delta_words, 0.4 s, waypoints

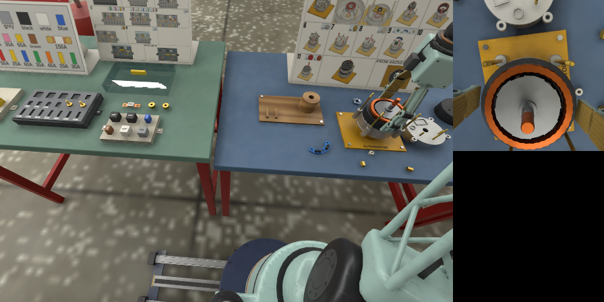R 559 536 492, -2 100 0, -33 0 -94, 144. Base. Camera 1443, 0 85 53, 100 0 0

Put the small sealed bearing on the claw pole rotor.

R right 5 up 66 away 12 tipaway 0 close 40
